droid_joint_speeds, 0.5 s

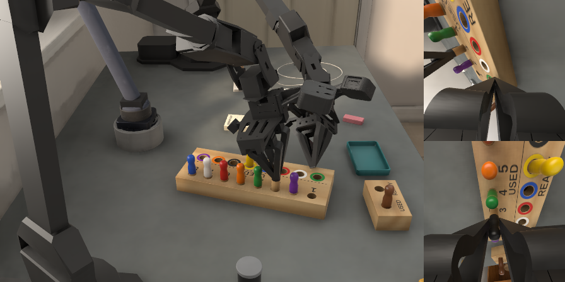R joints 59 6 115 -18 55 81, 293 -186 68, 26 -6 -96, 22 98 0, 12. L joints 56 43 77 71 27 -30, 355 -116 42, 4 -82 -57, 50 51 -70, 0. Camera 294 -779 494, -15 84 -53, 99 14 -5

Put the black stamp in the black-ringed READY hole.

[0.12, -0.28, -0.16, 0.09, 0.28, 0.01, 0.96, 0.00, 0.00, 0.00, 0.00, 0.00, 0.00, 1.00]
